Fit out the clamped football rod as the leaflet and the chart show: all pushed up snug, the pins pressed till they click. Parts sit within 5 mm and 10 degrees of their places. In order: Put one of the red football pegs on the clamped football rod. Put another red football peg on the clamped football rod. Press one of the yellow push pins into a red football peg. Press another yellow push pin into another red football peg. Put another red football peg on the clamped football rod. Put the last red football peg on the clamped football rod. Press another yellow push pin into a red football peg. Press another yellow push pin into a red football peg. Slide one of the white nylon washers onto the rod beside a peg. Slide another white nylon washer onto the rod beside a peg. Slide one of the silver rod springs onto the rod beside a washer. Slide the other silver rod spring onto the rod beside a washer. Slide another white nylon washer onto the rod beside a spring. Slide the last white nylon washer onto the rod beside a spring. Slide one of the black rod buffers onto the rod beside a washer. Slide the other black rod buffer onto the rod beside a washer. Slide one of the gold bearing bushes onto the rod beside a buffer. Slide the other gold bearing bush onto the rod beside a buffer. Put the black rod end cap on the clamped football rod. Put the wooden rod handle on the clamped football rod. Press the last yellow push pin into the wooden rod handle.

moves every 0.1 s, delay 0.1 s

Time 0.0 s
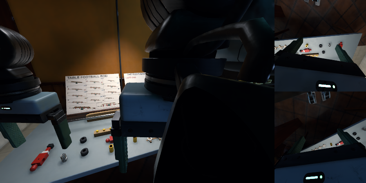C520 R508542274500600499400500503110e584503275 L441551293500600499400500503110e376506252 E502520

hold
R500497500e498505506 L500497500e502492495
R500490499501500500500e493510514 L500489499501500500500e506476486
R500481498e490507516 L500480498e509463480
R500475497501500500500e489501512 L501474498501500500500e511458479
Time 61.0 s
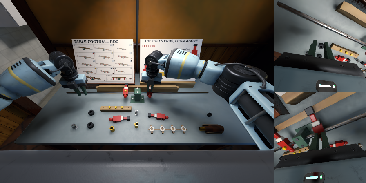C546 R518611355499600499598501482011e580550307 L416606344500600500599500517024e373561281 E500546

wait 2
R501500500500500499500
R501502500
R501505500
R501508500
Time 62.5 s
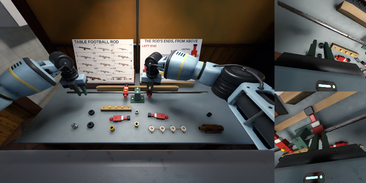C546 R518613356500600500598500482011e579551308 L416606344500600500599500517024e373561281 E500546

hold
hold
hold
R499501499
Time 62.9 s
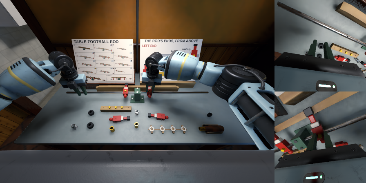C546 R519613355500600500598500482024e580551307 L416605344500600500599500517024e373560281 E500546

R499497499
R500493498500498500500
R502490494500492500500
R504492487500485500500
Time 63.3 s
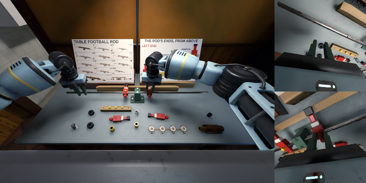C546 R519611355500600500599500485024e581549307 L416606344500600500599500517024e373560281 E500546

R506500480500476499500
R509508475499468499500
R510512472499465500500
R509513471500464500525
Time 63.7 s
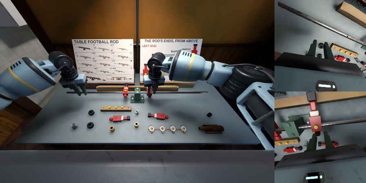C546 R522612345500600500597500525024e590550305 L416606344500600500599500517024e373561281 E500546

R509514472500463500500
R509515472499463499500
R510516472499463499500
R509517472499463500500e516503492
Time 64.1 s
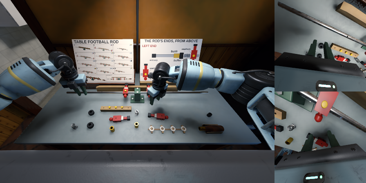C546 R526618333500600500568499573049e598553301 L416606344500600500599500517024e373561281 E500546

R509517473500465500500
R508515476500467500500
R506512482499475499500
R504508489499484499500
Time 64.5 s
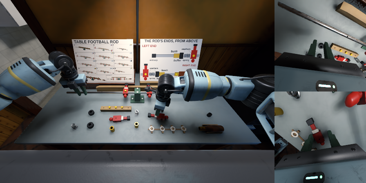C546 R530624322500600501523499597049e603554298 L416606344500600500599500517024e373561281 E500546

R502504495500493500500
hold
R500500500500500500500
hold
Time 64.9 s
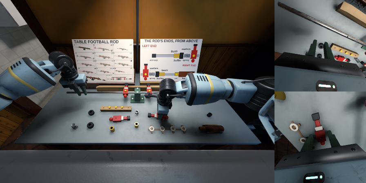C546 R531626320500600501513499599049e604555298 L416606344500600500599500517024e373561281 E500546

hold
R500504500
R500508500
R500513500
R500516500
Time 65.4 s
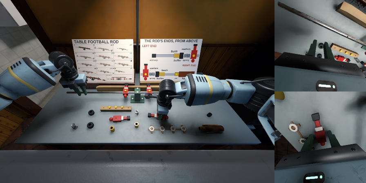C546 R531628320500600500513500599049e603556298 L416606344500600500599500517024e373561281 E500546

R500515499
R500510500
hold
R500501500
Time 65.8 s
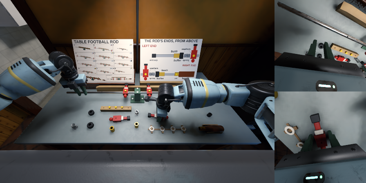C546 R531634320500600500514500599049e603559297 L416606344500600500599500517024e373561281 E500546

R500501499500500500460
R500501499500500500460
R500500500500500500460
R500499501500500500490
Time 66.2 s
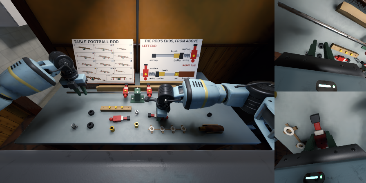C546 R530634319500600500513500599034e603559297 L416606344500600500599500517024e373561281 E500546

R500500500500500500490
R500500500500500500490
hold
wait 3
R501496500500501500500
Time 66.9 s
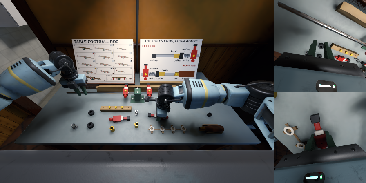C546 R531634319500600500513500599033e603559297 L416606344500600500599500517024e373561281 E500546

R503491502500502500500
R509484508500505500500
R516477514500509500500
R525473521500513501500
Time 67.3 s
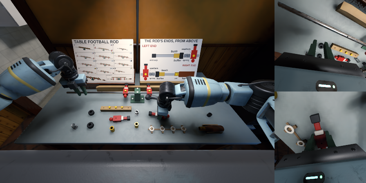C546 R533629322500600501519499598033e606555296 L416606344500600500599500517024e373561281 E500546

R532472525499516501500
R535473526499517500500e517483489
R537475526500517500500e515484489
R538477526501517500500
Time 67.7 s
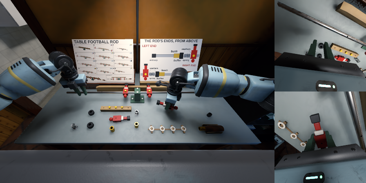C546 R547617333500600500542500591033e614549291 L416606344500600500599500517024e373561281 E500546

R540479525500517500500
R541480525500517500500
R542481525500517500500
R543484525500517500500
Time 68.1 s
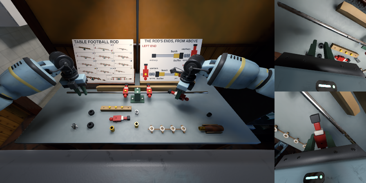C546 R565608345500600500564500576033e619546287 L416606344500600500599500517024e373561281 E500546

R544486524500517500500
R545488523501517499500
R547490522501517499500
R548493521500517500500
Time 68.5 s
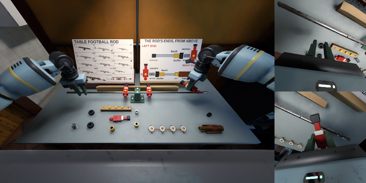C546 R585602355500600500582500557033e620544285 L416606344500600500599500517024e373561281 E500546

R548496519500517500500
R548502517501517499500
R548507514501517499500
R546515510500517500500
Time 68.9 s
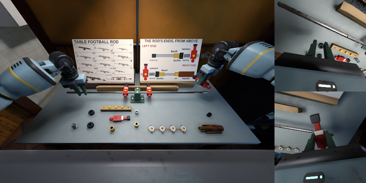C546 R607601363500600500594500533033e619545287 L416606344500600500599500517024e373561281 E500546

R542522505500517500500
R532530497501516499500e504509497
R522533491501514499500e509510492
R512527490500511500500
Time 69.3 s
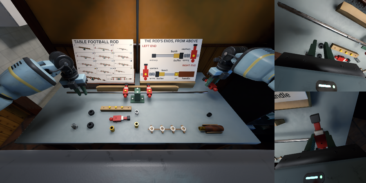C546 R623612363500600500600500509033e620549286 L416606344500600500599500517024e373561281 E500546

R504518492500507500500
R500509496500503500500
R499503499500501500500
hold
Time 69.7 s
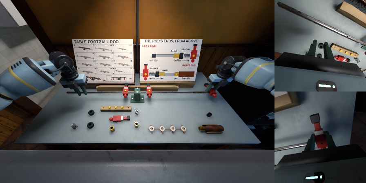C546 R625619361500600500600500500033e621551284 L416606344500600500599500517024e373561281 E500546

hold
R500500500
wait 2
R499500500
R497500500
R495500500
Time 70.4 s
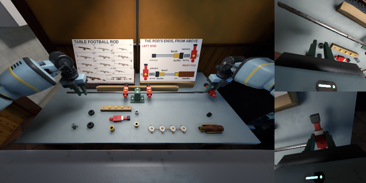C546 R624619361500600500600500500033e621551284 L416606344500600500599500517024e373561281 E500546

R494500500
R494500500
R494500500
R495500500
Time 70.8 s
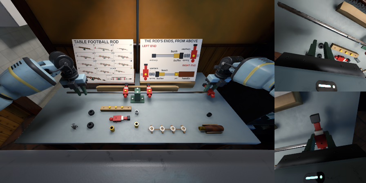C546 R622619361501600500600499500033e621551284 L416606344500600500599500517024e373561281 E500546

R496500500
hold
hold
hold
R493500500
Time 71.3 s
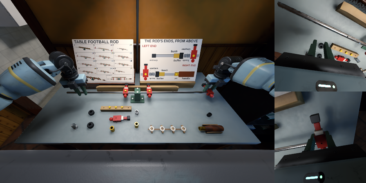C546 R621619361500600500600500500033e622551284 L416606344500600500599500517024e373561281 E500546

R485500500
R473500500
R462500500
R456500500
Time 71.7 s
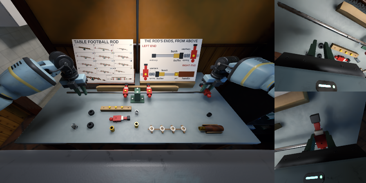C546 R612619361500600500600500500033e621551285 L416606344500600500599500517024e373561281 E500546

R454500500
R453500500
R453500500
R453500500
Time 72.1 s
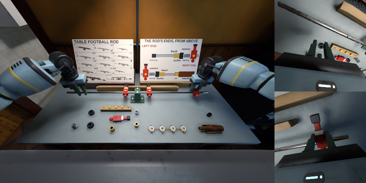C546 R592619360501600500600499500033e617551289 L416606344500600500599500517024e373561281 E500546

R453500500e483497514
R453500500e481497515
R454500500e480500515
R460500500e481501513
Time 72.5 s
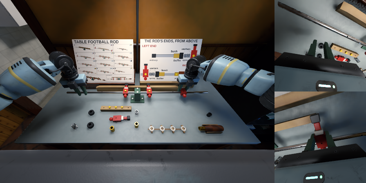C546 R571619361500600500600500500033e609551295 L416606344500600500599500517024e373561281 E500546

R468500500e484500511
R479500500
R489500500
hold
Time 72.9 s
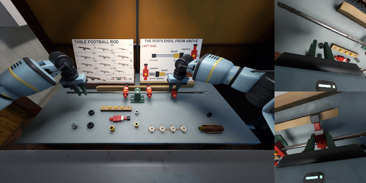C546 R559619360500600500600500500033e604551298 L416606344500600500599500517024e373561281 E500546

hold
hold
hold
hold
R500500500500500500515 L507501497500506500500
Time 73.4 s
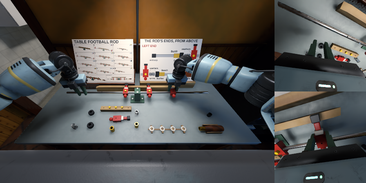C546 R558619360500600500600500500033e604551298 L416606344500600500599500517024e373561281 E500546

L516502492500514500500
L529505486500524500500
L539507482500533500500
L544510479500538500500
